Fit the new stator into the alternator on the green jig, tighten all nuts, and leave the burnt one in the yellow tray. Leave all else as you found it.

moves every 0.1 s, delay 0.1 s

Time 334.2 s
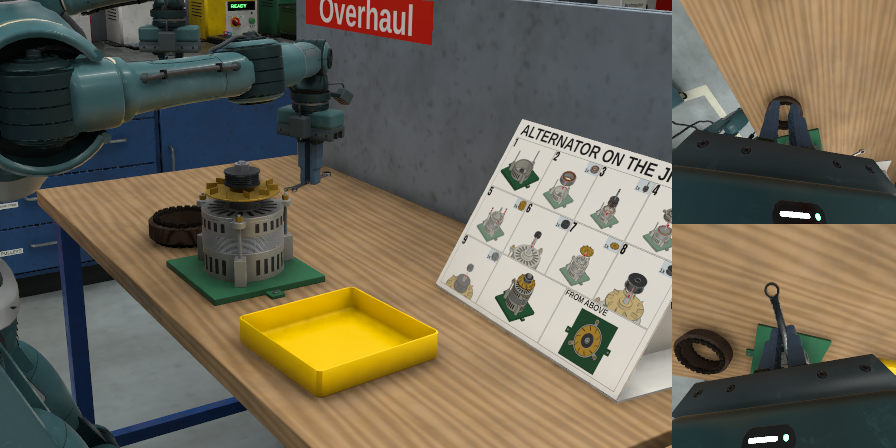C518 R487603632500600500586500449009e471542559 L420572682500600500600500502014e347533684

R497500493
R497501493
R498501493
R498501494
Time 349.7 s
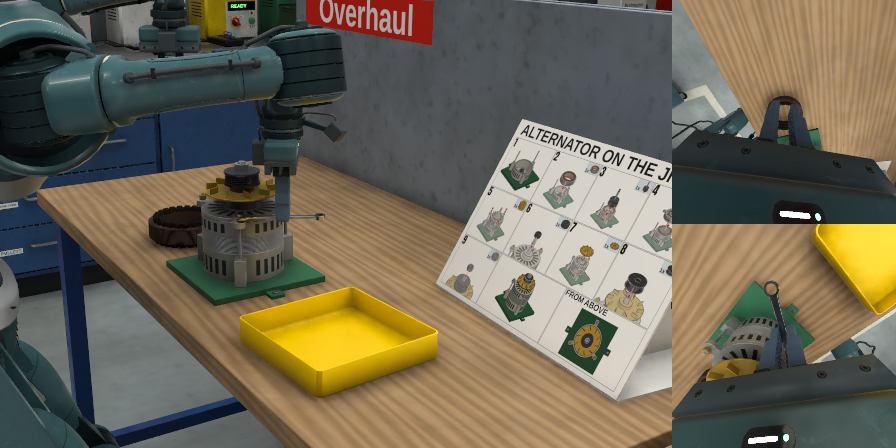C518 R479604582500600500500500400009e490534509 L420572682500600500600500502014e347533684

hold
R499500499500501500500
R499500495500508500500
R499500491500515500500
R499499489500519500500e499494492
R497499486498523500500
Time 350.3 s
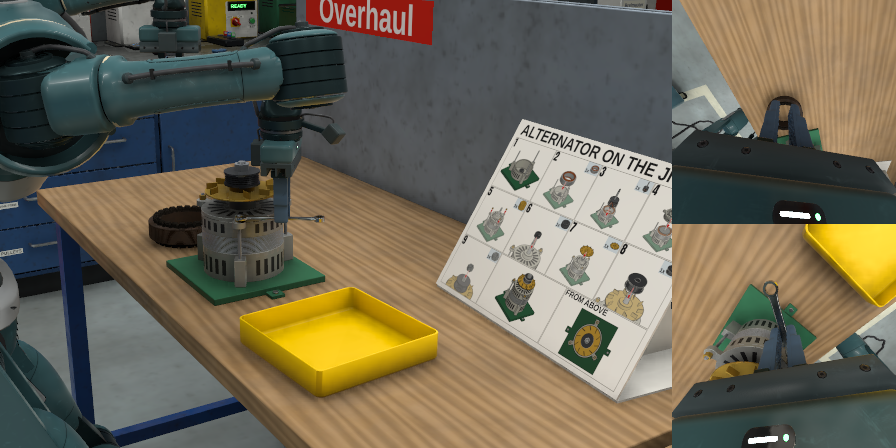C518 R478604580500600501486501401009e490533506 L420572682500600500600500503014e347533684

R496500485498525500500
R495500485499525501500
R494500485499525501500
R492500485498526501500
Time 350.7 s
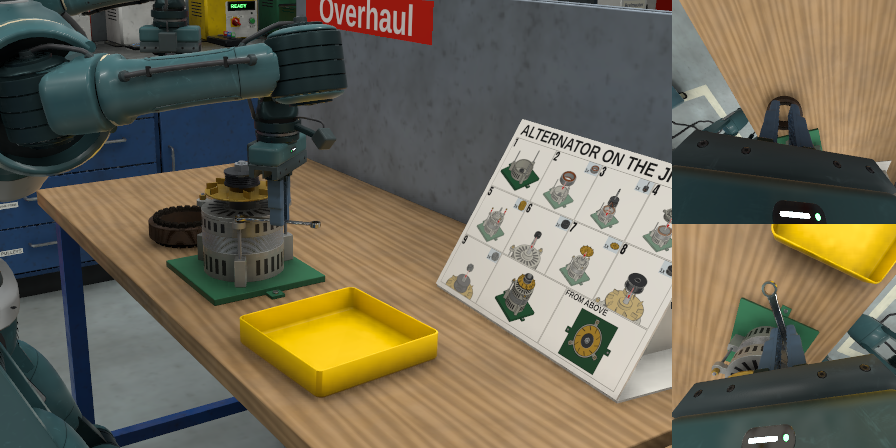C518 R477603576501600502458502409009e490532502 L420572682500600500600500502014e347533684

R491500485498526502500
R490500486498526502500
R488500486498526502500
R487500487498526502500
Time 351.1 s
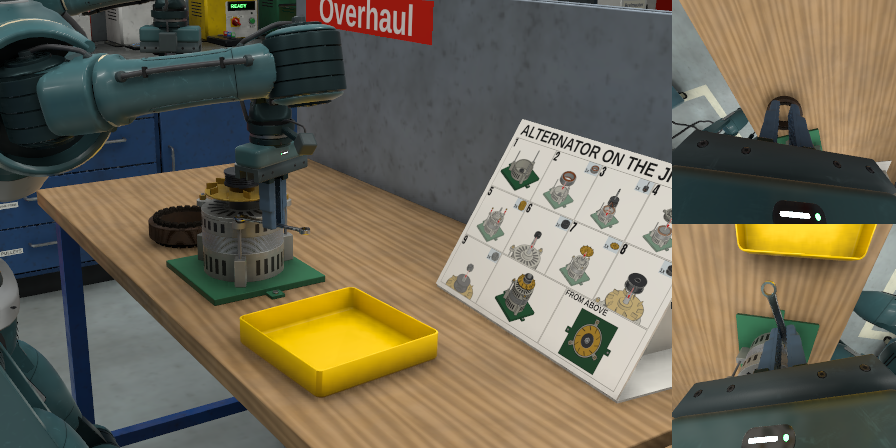C518 R475603571502600501434502425009e490532498 L421572682500600500600500502014e347533684

R486500488499526502500
R485500489499526502500
R484500490499526503500
R483501491499525503500e499497499
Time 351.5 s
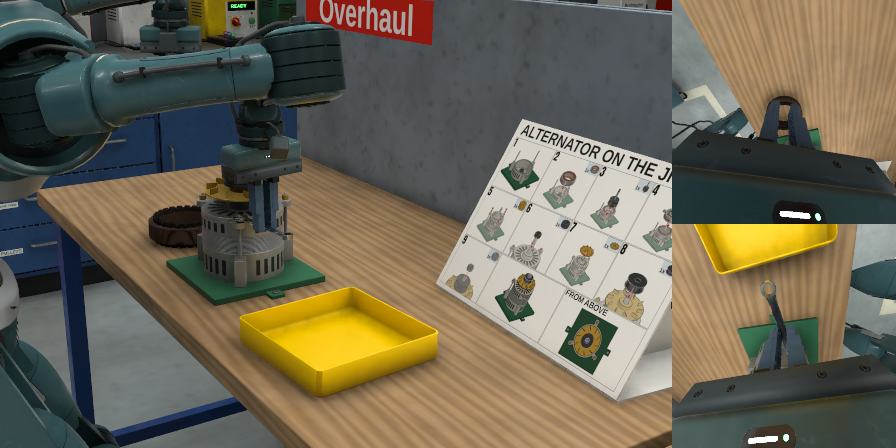C518 R472603568502600501415503448010e489531496 L421572682500600500600500502014e347533684

R482501492499526503500
R482501493499525503500
R485501495499518503500
hold
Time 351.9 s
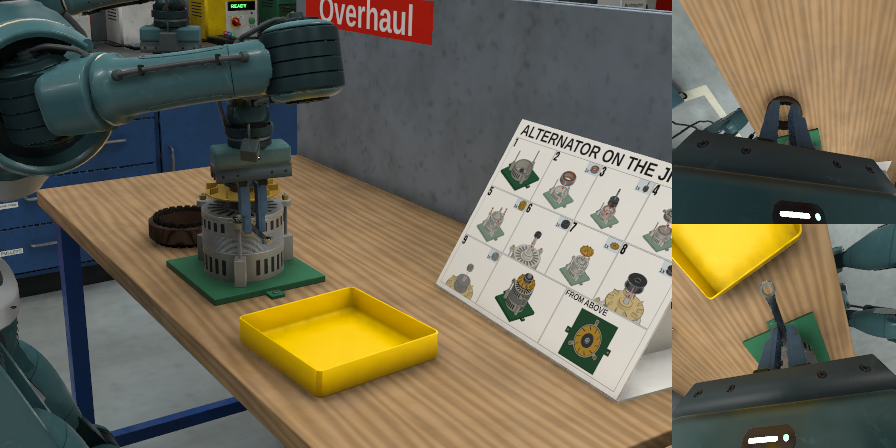C518 R468603566503600501405503470010e489530496 L421572682500600500600500502014e347533684

hold
hold
R488500497499511503500
R485500497499515503500
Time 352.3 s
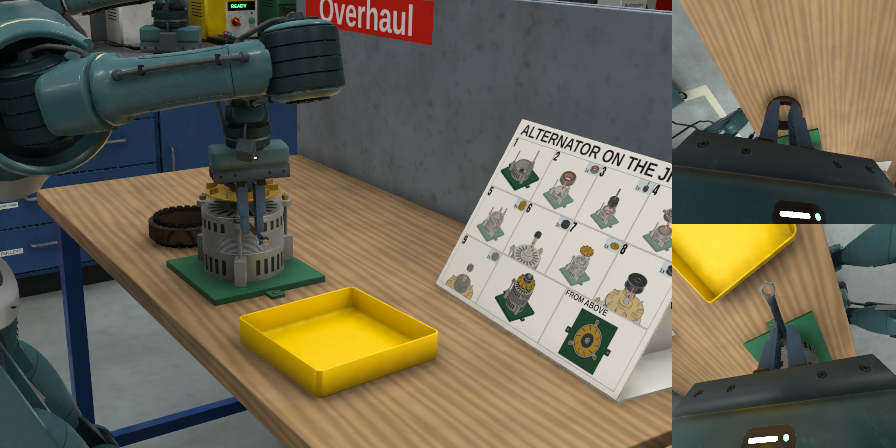C518 R468603566503600500404503474010e489530496 L421572682500600500600500502014e347533684

R486501497500513503500
R489501498500509503500
hold
hold
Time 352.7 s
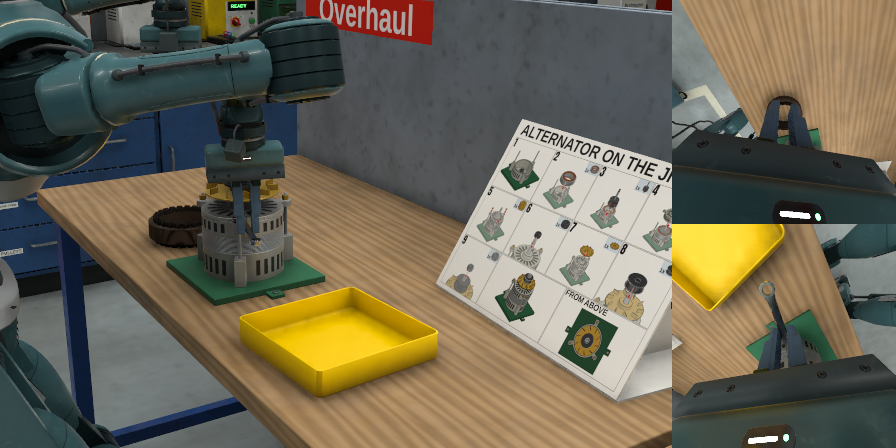C518 R467603566503600500402503480010e489530496 L421572682500600500600500502014e347533684

R487500499500511503500
R484500498500515503500
R485500499500513503500
hold
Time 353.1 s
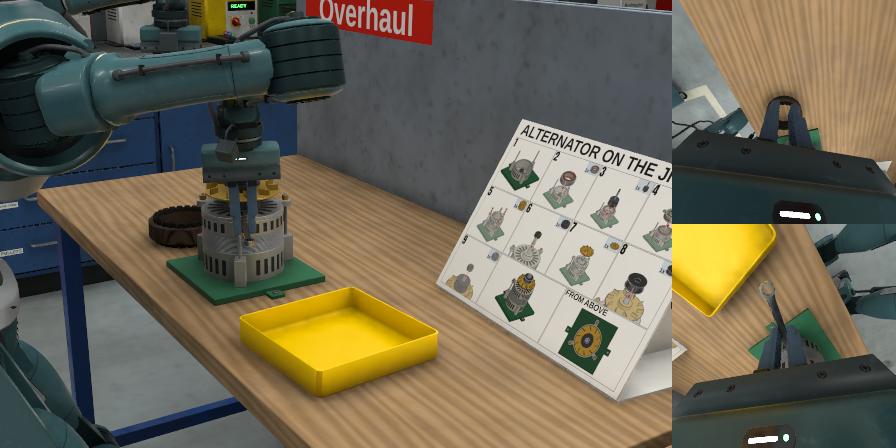C518 R465603565503600500401503490010e489530496 L421572682500600500600500502014e347533684

hold
hold
R486500500500511504500
R483500500500515504500
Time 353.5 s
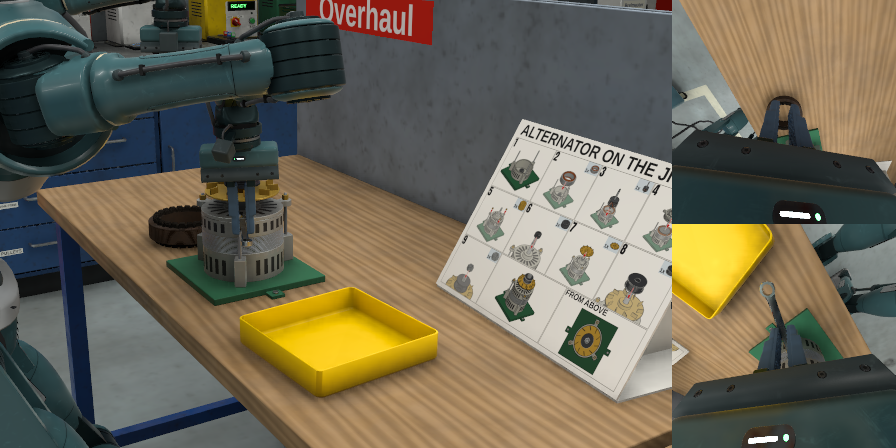C518 R465603565503600500400503493010e489530497 L421572682500600500600500502014e347533684

R485501500500513503500
R485501500500509504500
hold
hold
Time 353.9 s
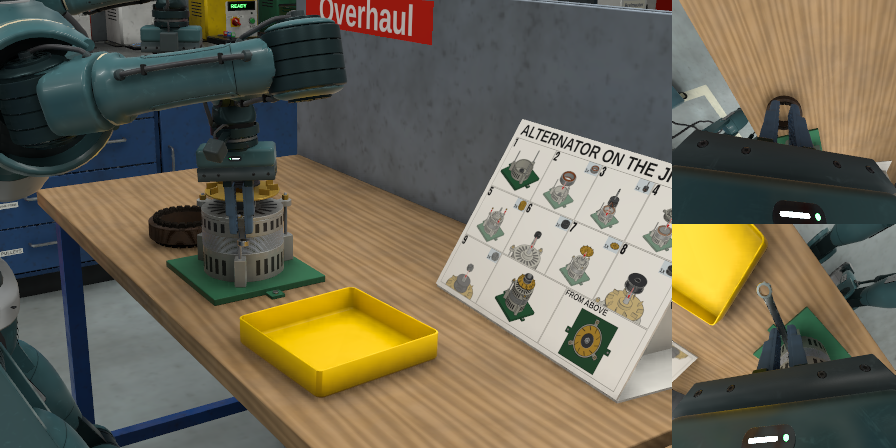C518 R464603565504600500400504500011e489530497 L421572682500600500600500502014e347533684

R489501500500499505500 L501500493500500500520
R494501500500493505500 L505501484
R498500501500490504500 L512501473e513490501
R501500501500490503500 L517502464e519487501
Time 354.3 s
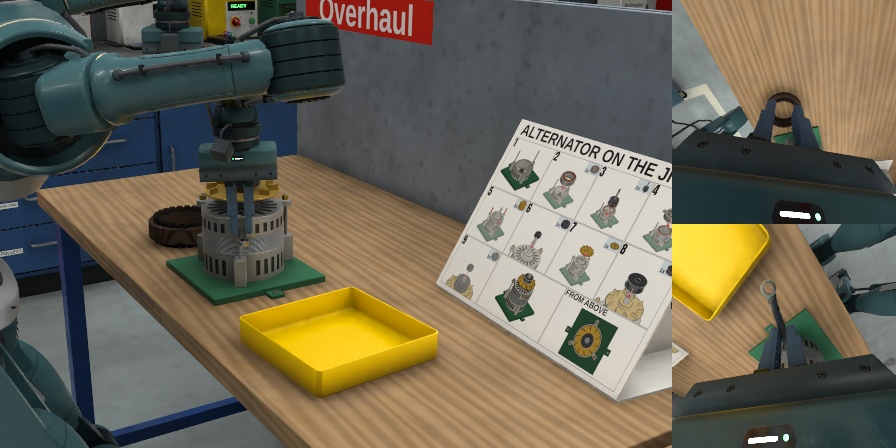C518 R464603565501600499401501488009e489531496 L423573676500600500600500503033e350531684

R502500499501493502500 L522502457e526486501
R503500497 L523503455e532484499
R503499494 L524503453
R503498492 L524503453
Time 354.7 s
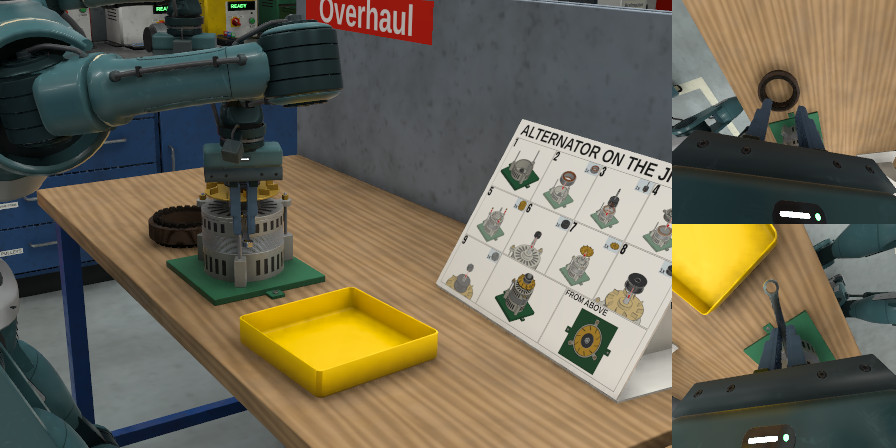C518 R466603564500600500402500482009e489531494 L433574657500600500600500502034e363524684

R504498491 L524503453
R505498490e497497489 L524503454
R508500489500499500500e496497489 L524503454
R511503487500497500500 L524503454
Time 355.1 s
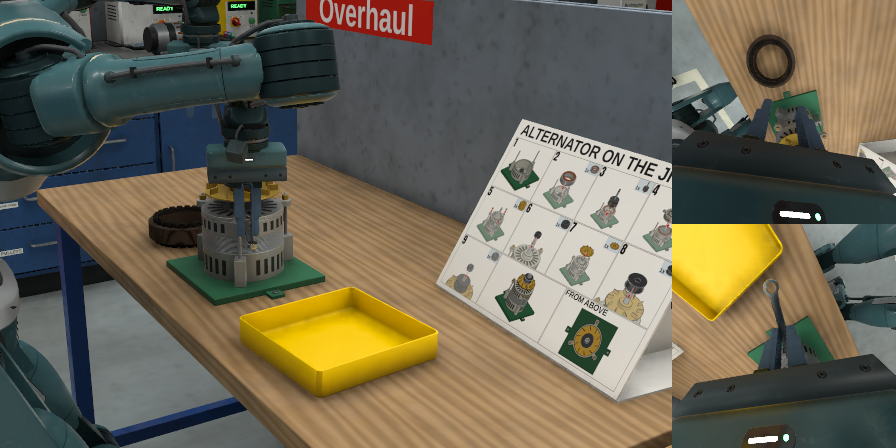C518 R468603560500600500402500482009e488530489 L443575637499600500600501502034e382519680

R518505480500495500500 L524503454e543486479
R525507472500494500500 L524503453500500499500
R531507465500493500500 L524502453
R534507462500492500500 L523503454
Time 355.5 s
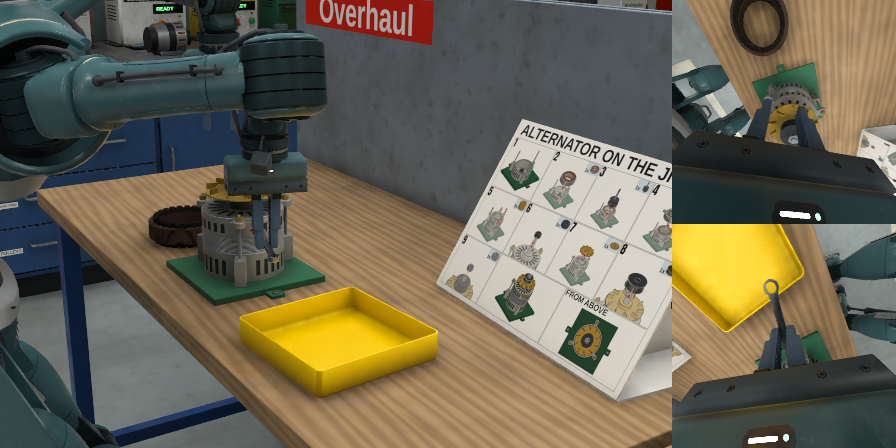C518 R478605549500600500404500473009e484533475 L453576616500600500600500502034e400514669

R535506461500492500500 L521503460
R535506461500492499500 L518502467
R535505461500492499500e481505472 L512502477
R535505462500492500500 L507501486
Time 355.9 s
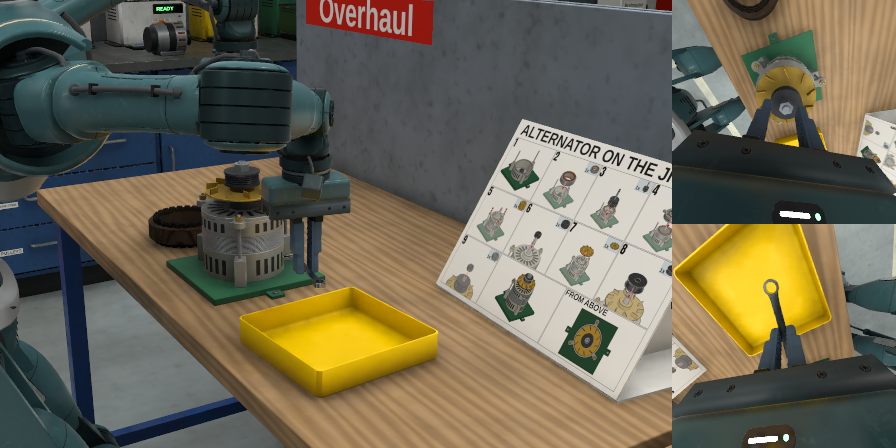C518 R493608532500600500407500462009e475537460 L461577602500600500600500502034e413514659

R535504462500492500500
R534505461499491500500 L501500499
R535505461500491499500
R536505462500492499500
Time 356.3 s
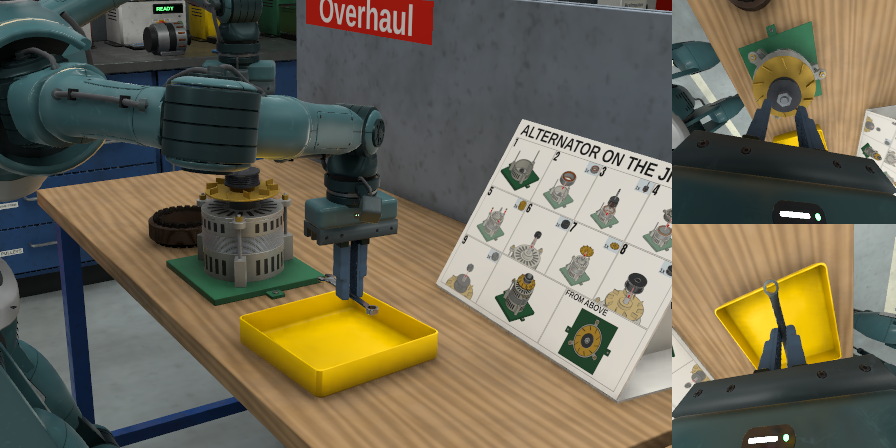C518 R508610515500600500413500451009e469540452 L461578600500600500600500502034e414514658

R535506462500492500500
R535507462500491500500 L500500500
R535508461500491499500
R534510462500492499500e502499503
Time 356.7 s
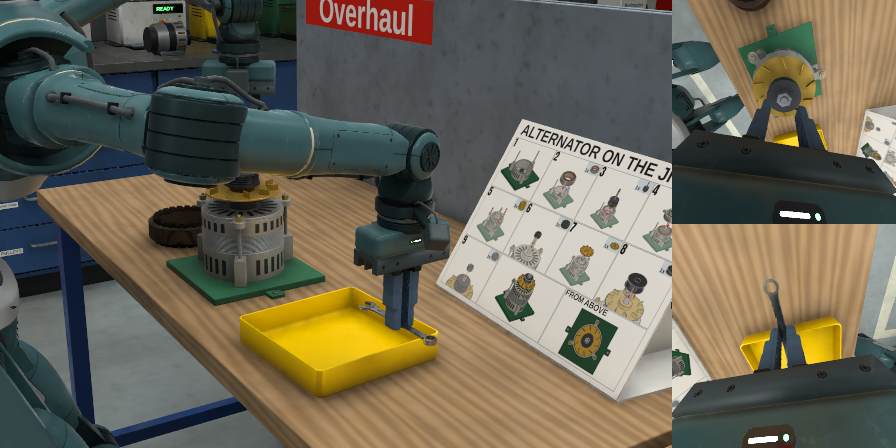C518 R523613498500600501420500441009e467541450 L461578600500600500600500502034e414514658

R534514462499492499500
R534517464499492499500
R530524467500492500500
R525529472500492500500
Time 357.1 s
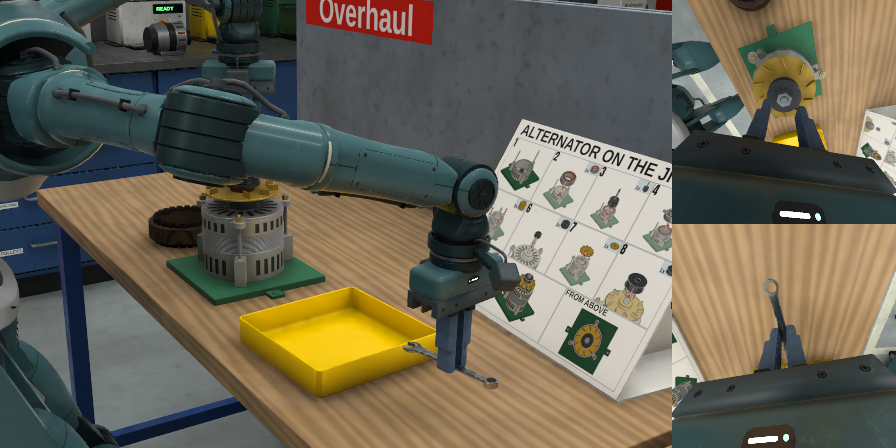C518 R537621483499600500427500432009e471542454 L461578600500600500600500502034e414514658

R516532483500494499500
R508530493500496499500
R502522498
R500514500500499500500
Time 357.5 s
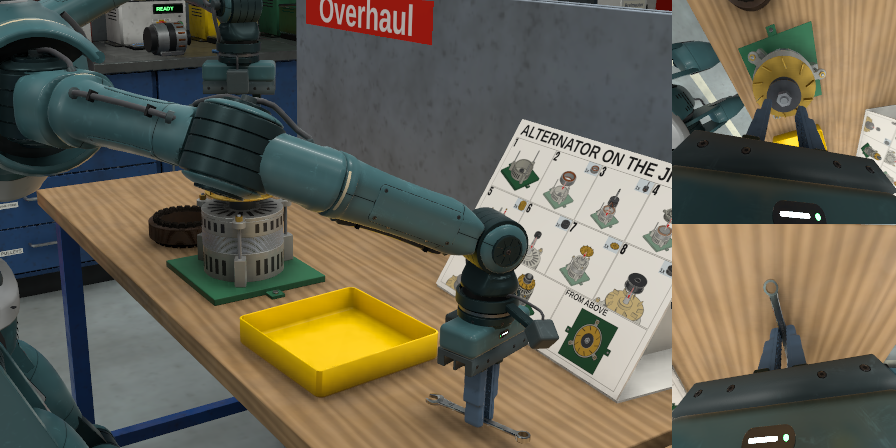C518 R541633478500600500431500427009e475547459 L461578600500600500600500502034e414514658

hold
hold
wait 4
L501500500
hold
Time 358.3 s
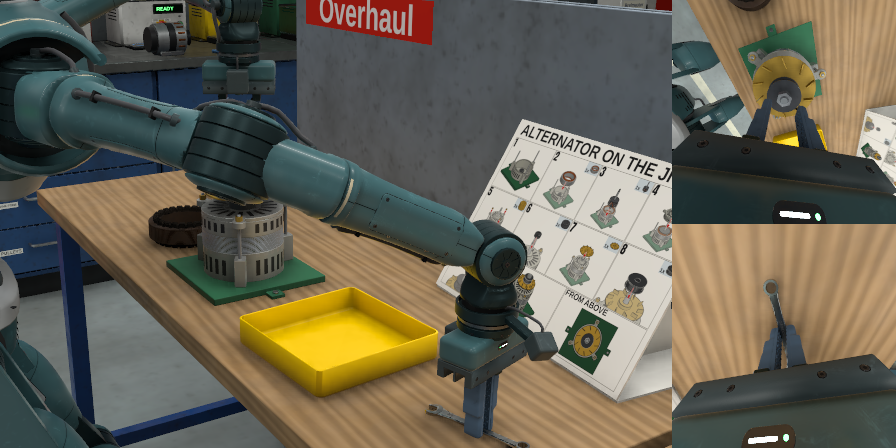C518 R541634478500600500432500427009e475547459 L461578600500600500600500502034e414514658

hold
hold
L500508499500501500500
L500517499500502500500
L500521499500502500500
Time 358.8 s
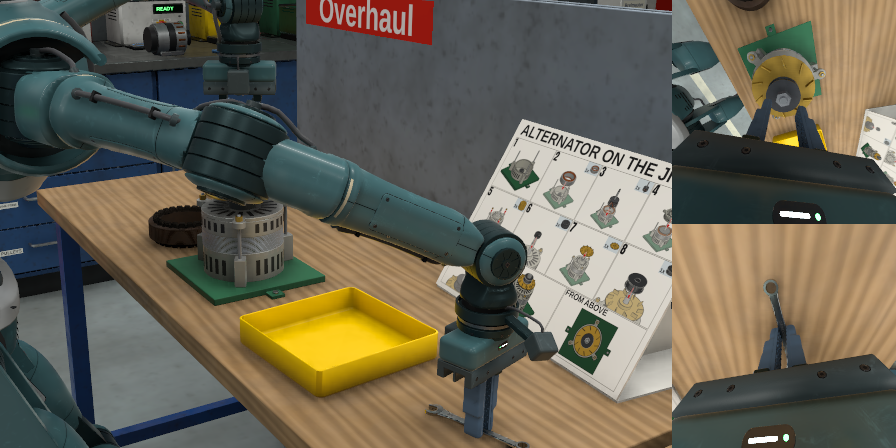C518 R541634478500600500432500427009e475547459 L462580600500600500600500501034e415516658

L500519500e503504499
L500514500500501500500e503503498
L500509500
L500505500
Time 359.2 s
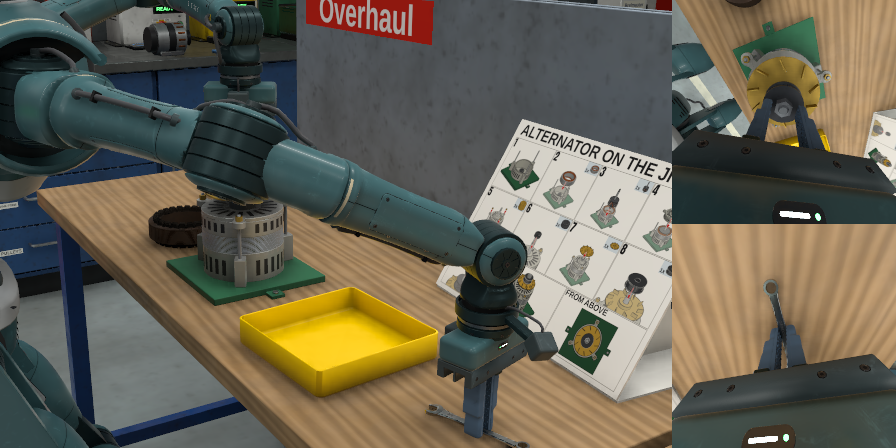C518 R541634478500600500432500427009e475548459 L462587600500600500600500500034e416518658

hold
hold
L500500500500500500466
hold
hold
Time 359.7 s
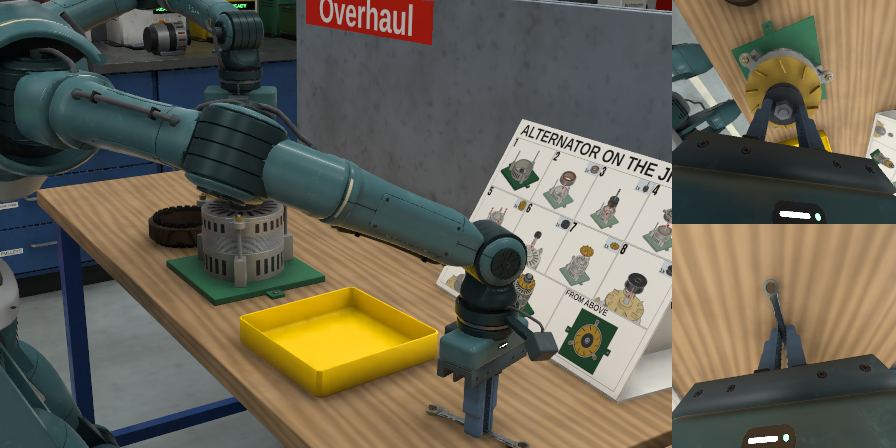C518 R541634478500600500432500427009e475548459 L462588600500600500600500499030e416518658

hold
hold
hold
L500500500500501500500
L500500500500509500500
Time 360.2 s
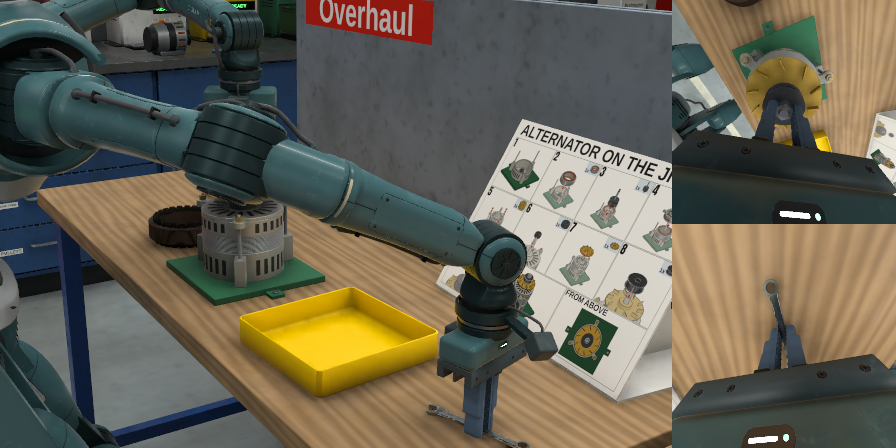C518 R541634478500600500432500427009e475548459 L462588600500600500600500499021e416518658

L500500500500519500500
L500500500500524500500
L501500499500524500500
L501500499500519500500
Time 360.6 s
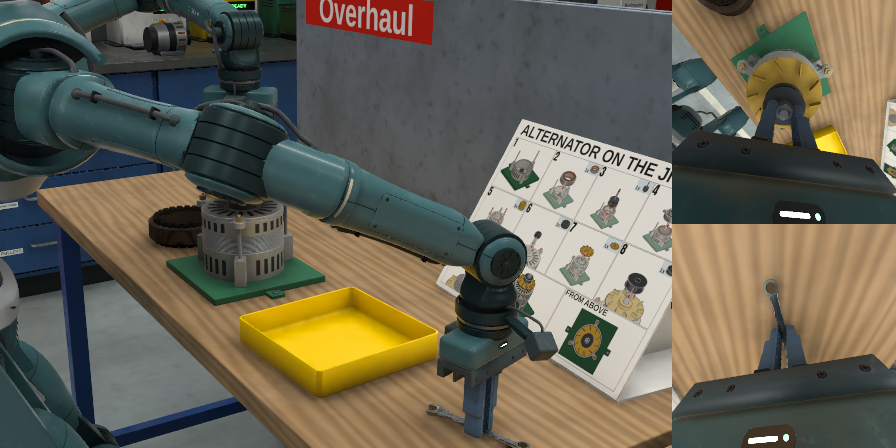C518 R541634478500600500432500427009e475548459 L461588600500600500597500478022e416520659

hold
hold
R500501500500500500531 L501500500500504500511
hold
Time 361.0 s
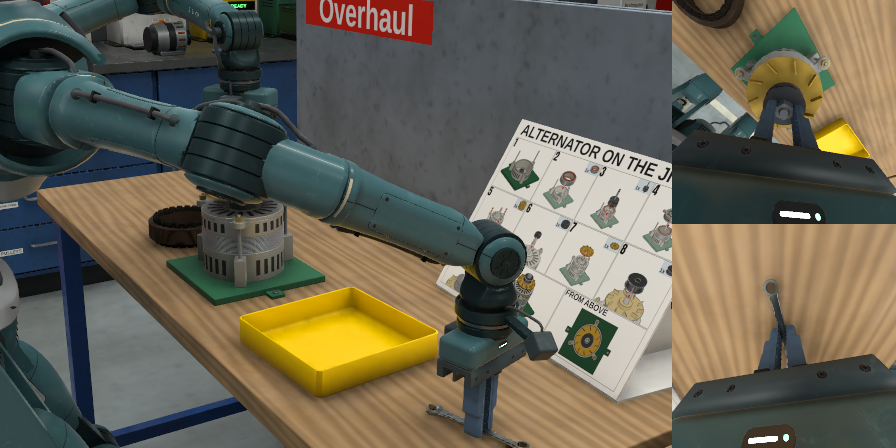C518 R541634478500600500432500427009e475548459 L461588600500600500595500469023e416520659

hold
hold
hold
hold
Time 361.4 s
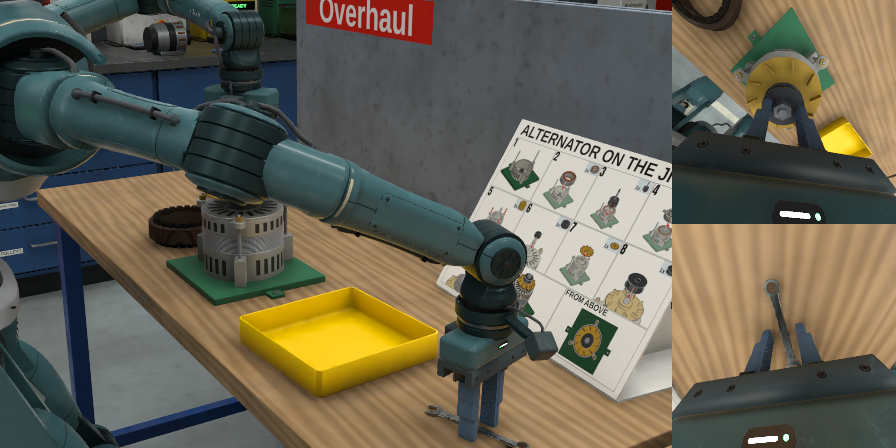C518 R541634478500600500432500427040e475548459 L462588600500600500594500466034e416520659

R500499499 L500498500
R500491499 L500491500
R500481501500499500500 L500482500
R496472506500495500500 L498475504
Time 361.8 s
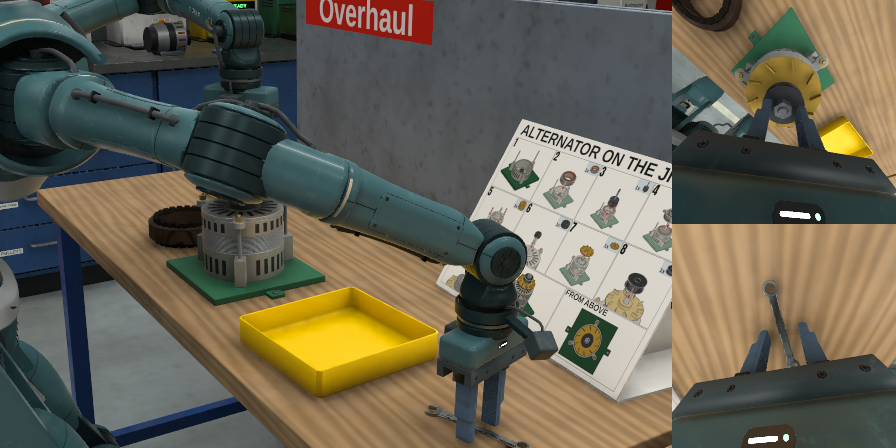C518 R541632478500600500432500427040e474546458 L462585600500600500594500465034e416519659

R490468511500490500500 L494473509
R481470519500486500500 L487475520e478488515
R473475528500485500500 L479481531e468491523
R467480534500484500500 L475487540
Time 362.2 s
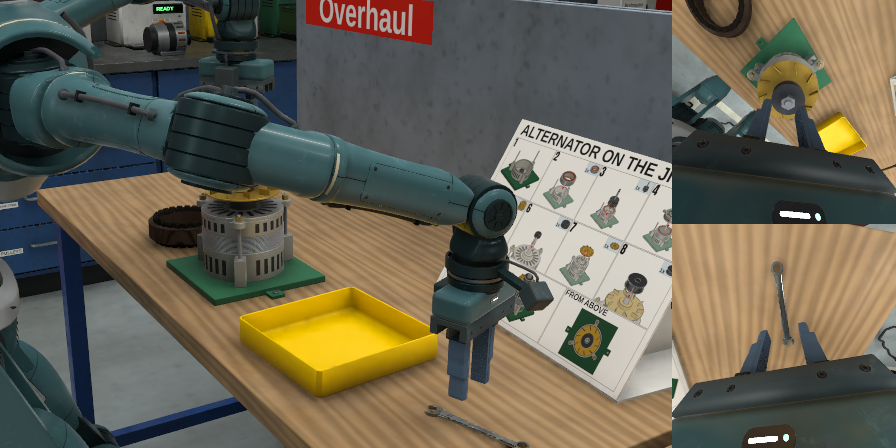C518 R535619484500600500444500417040e469542452 L458575606500600500594500465034e407514665

R466485535500484500500e490494492 L473492543
R465489536500483500500 L473495543
R464492536500483501500 L472497543
R464493536500484501500 L472499543500500500500
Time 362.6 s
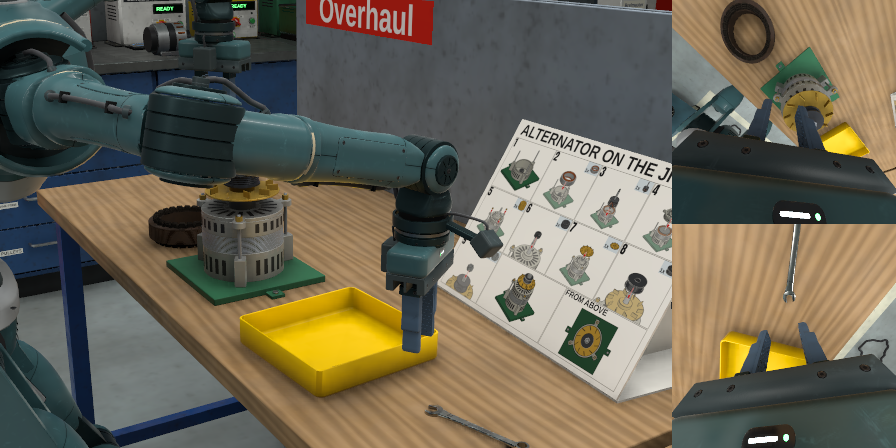C518 R521613499501600500466500406040e466541449 L447571624500600500594500465034e389517677

R465493536500484501500 L472500544e453512518
R465494536500484501500 L472501544e453512514
R464495537501483500500 L472501544e454516511
R464495537501484500500 L472501543e454517508
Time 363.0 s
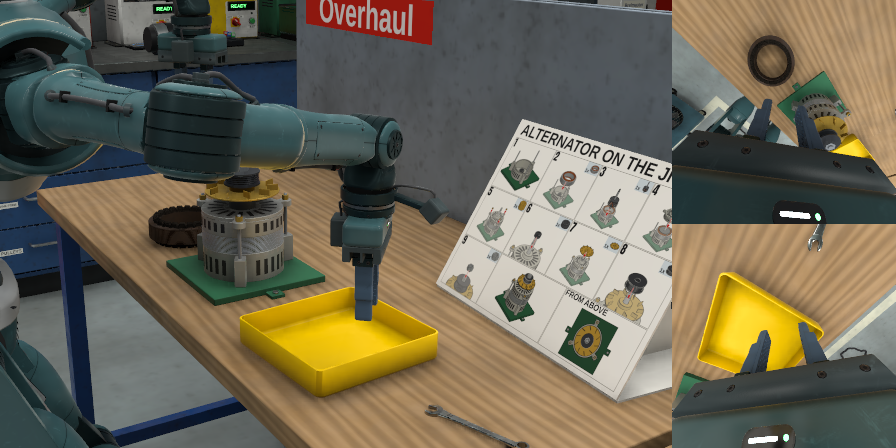C518 R506611514500600499489499401040e468540451 L435571643500600500594500465034e368523683

R464494536500484500500 L472501543
R465493536500484501500 L472502543
R466493535500484501500 L473502544
R470493531500486500500 L473502544
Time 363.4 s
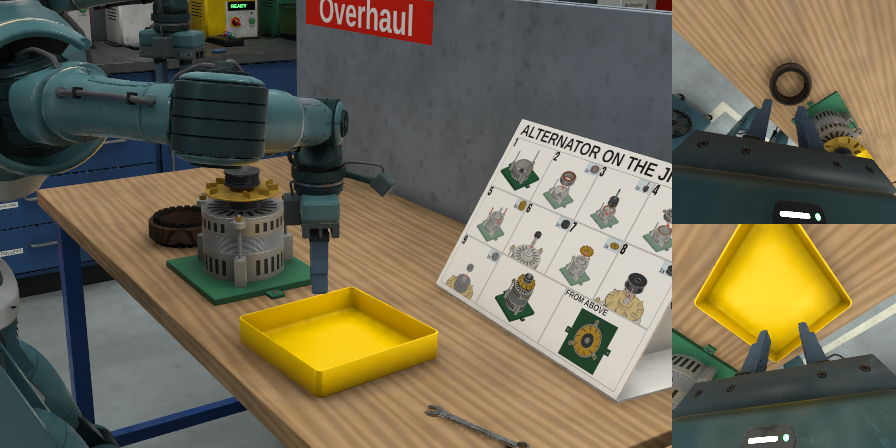C518 R490608530500600500513500401040e475537459 L423572662500600500594500465034e350532684

R475493525500488500500e514491522 L473501544
R483495517500492501500 L472500544
R490497510500495501500 L473500542
R495499504 L478500535
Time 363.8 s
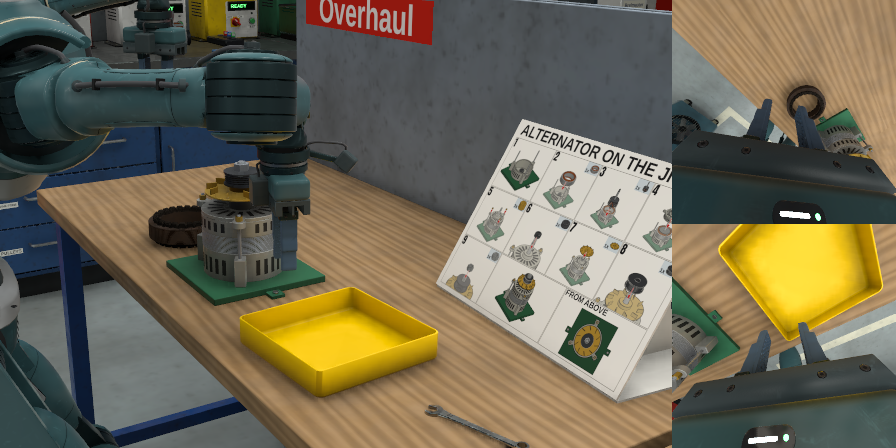C518 R481605540500600499528499404040e479535466 L411572681500600500594500466034e337538682

L483498527
L488498518
L493499511
L497500506500500500500
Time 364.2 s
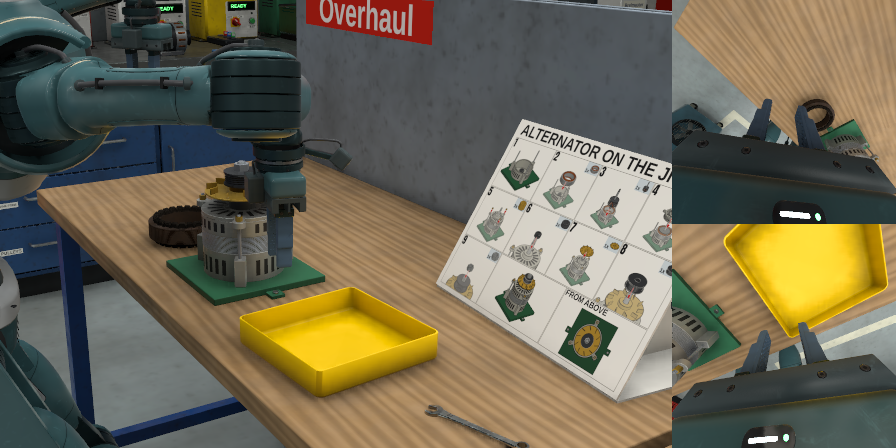C518 R480605540500600500529500404040e479535466 L404572691500600500594500466034e333540681

hold
hold
hold
hold
R494494506
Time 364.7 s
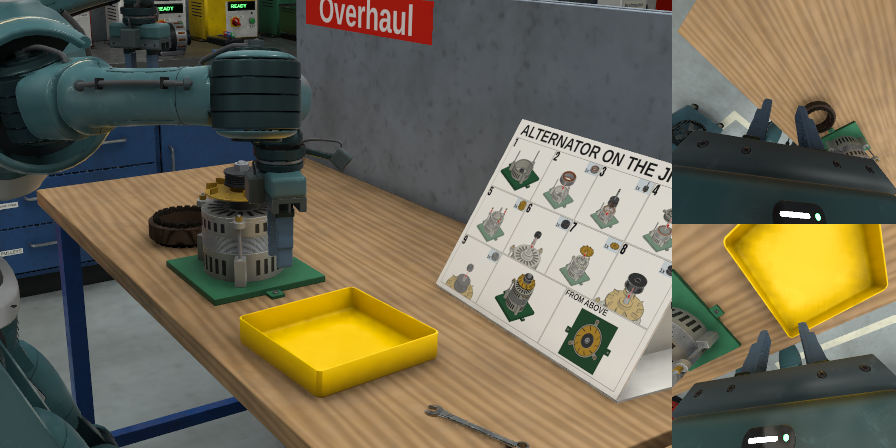C518 R480605540500600500529500404040e479535466 L404572692500600500594500466034e333540681

R486487513
R476483522
R468484530e514486535
R464485535e515483544
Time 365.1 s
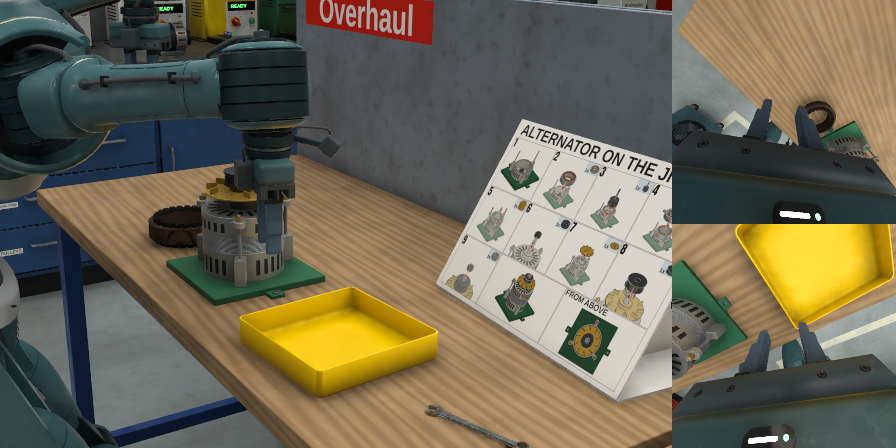C518 R473600547500600500529500404040e484531476 L404572692500600500594500465034e333541681

R463486537e513483550
R464488540e510485556
R467490541500500500500e506487558
R469491543e502489559
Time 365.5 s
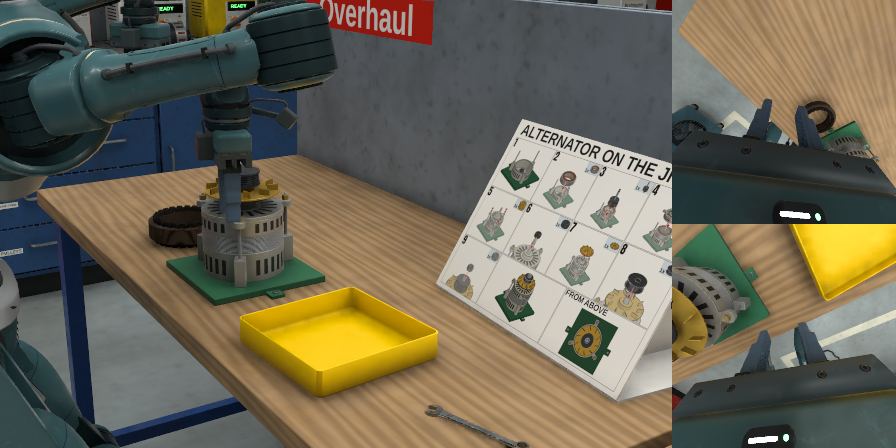C518 R457594564500600499529499404040e488524499 L404572692500600500594500465034e333541681

R471492545e497491559
R473494547e493494558
R476496549501500500500e489497555
R479498550e486500552
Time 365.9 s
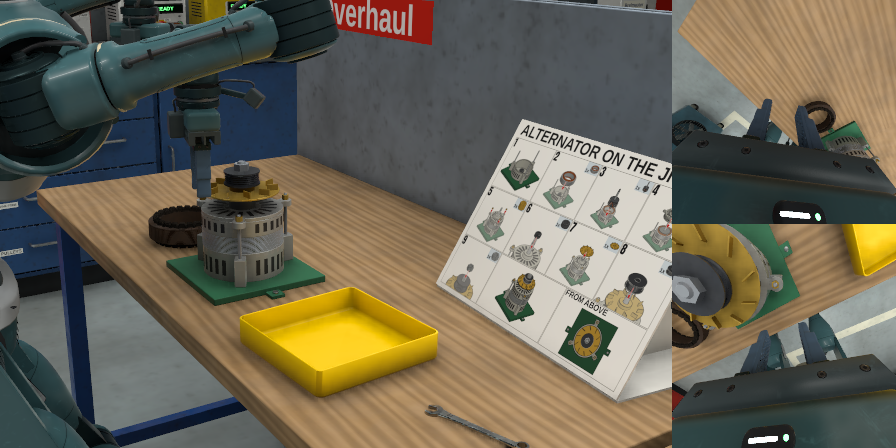C518 R445591583500600499529499404040e485521524 L404572692500600500594500466034e333541681

R482500552e483503550
R485502553e481506548
R487505552e479508545
R490509552
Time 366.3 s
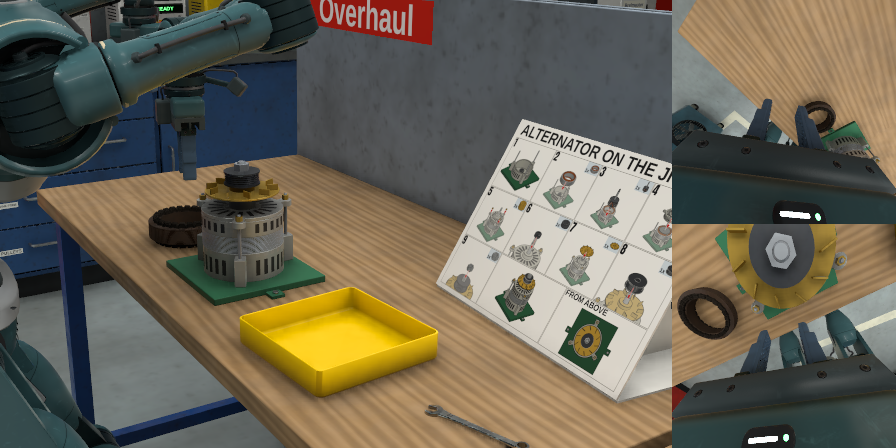C518 R438591605500600499529499404040e477523545 L404572692500600500594500466034e333541681

R493515552
R496523548
R498529543
R500532531
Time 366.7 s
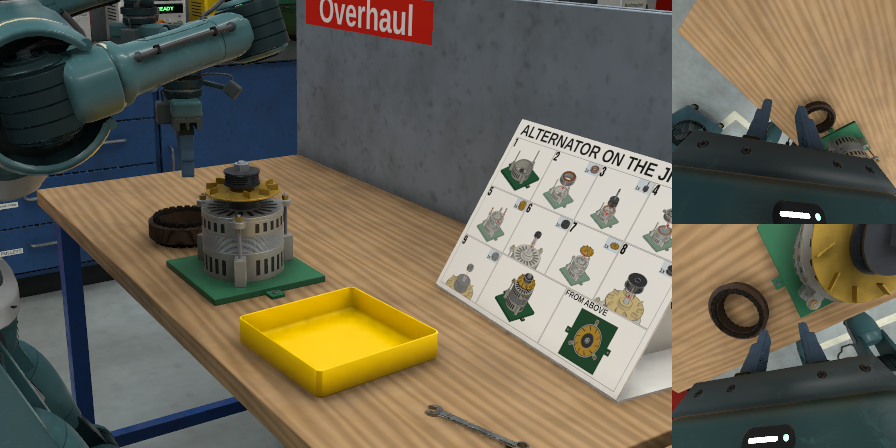C518 R434599626500600499529499404040e467531562 L404572692500600500594500466034e333541681

R501531518
R502524508
R502515502
R501507500
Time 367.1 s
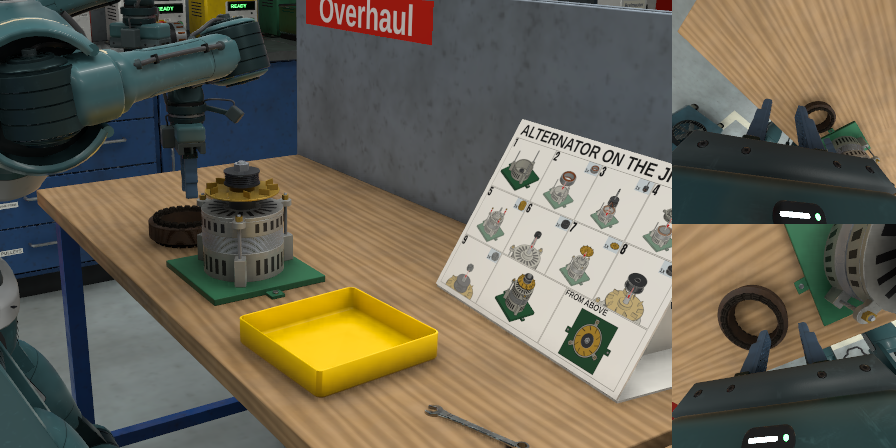C518 R434610633500600500529500404040e463538566 L404572692500600500594500465034e333541681

hold
hold
hold
hold
R499509501
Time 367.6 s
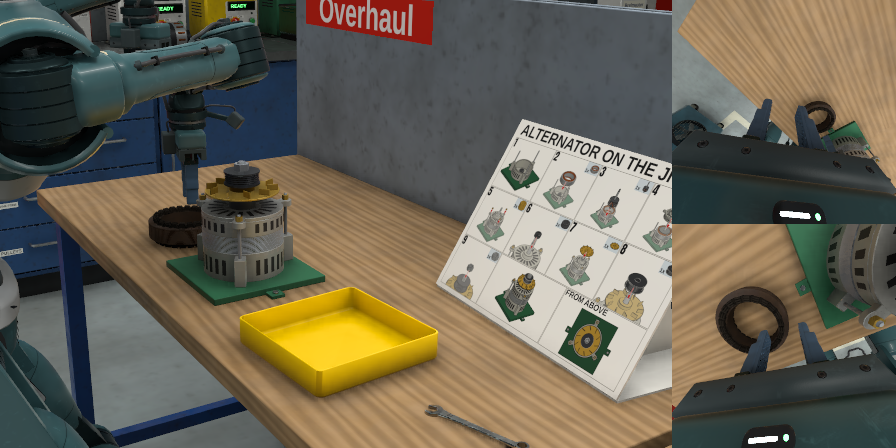C518 R434611633500600500529500404040e463538566 L404572692500600500594500466034e333541681

R497519501
R496527501
R497530501
R499530501
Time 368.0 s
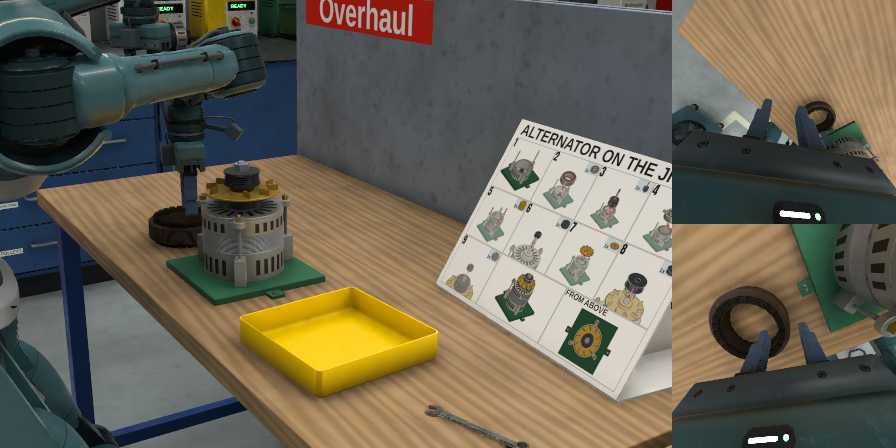C518 R433620634500600500529500404040e462544567 L404572692500600500594500466034e333541681

R500527500
R500521500
R500515500
R500508500
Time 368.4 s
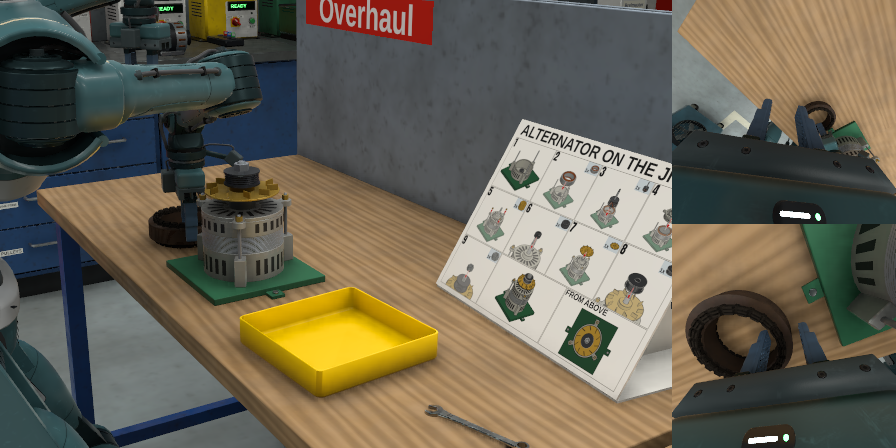C518 R433630634500600500529500404040e460550568 L404572692500600500594500466034e333541681

hold
hold
hold
R500499500500500500460
hold
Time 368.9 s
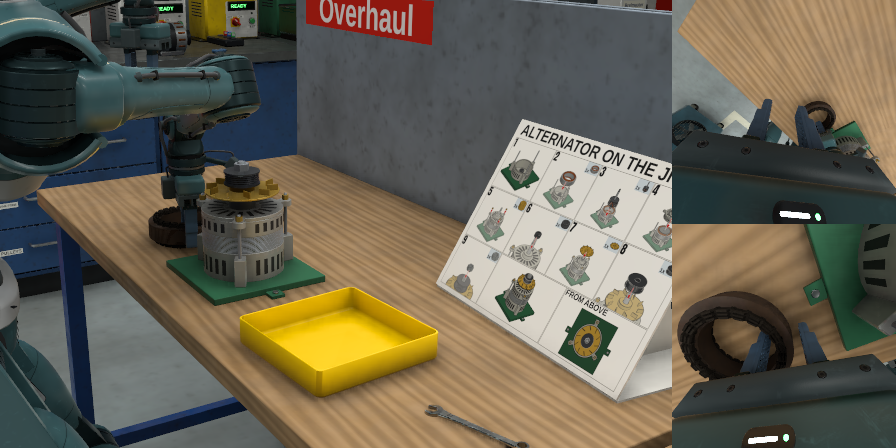C518 R433631634500600500529500404040e460550568 L404572692500600500594500466034e333541681

R500500500
hold
hold
hold
